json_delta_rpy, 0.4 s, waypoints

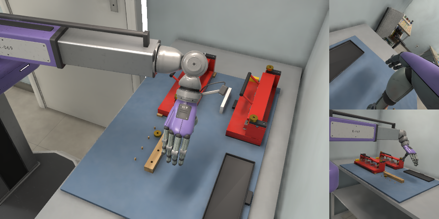R 777 82 152, 0 1 -100, 14 -99 -1, 93, tips 15 -14 120, 21 108 117, 4 109 121, -12 110 117, -28 106 96. Base. Camera 975 -431 820, -33 64 -69, 89 46 0

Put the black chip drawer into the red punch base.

{"arm": {"position": {"x": 38.1, "y": -9.0, "z": -21.6}, "rotation": {"roll": 0.1, "pitch": -0.2, "yaw": 21.4}, "thumb": {"thumb_x": 0.0, "thumb_y": -0.1, "thumb_z": 0.0}, "index": {"index_x": -0.1, "index_y": 0.0, "index_z": 0.0}, "middle": {"middle_x": 0.0, "middle_y": -0.5, "middle_z": -0.5}, "ring": {"ring_x": -0.1, "ring_y": 0.3, "ring_z": 0.5}, "little": {"little_x": 0.0, "little_y": 0.3, "little_z": 0.4}}, "base": {"forward": 0.0, "left": 0.2, "turn_left": 0.0}}
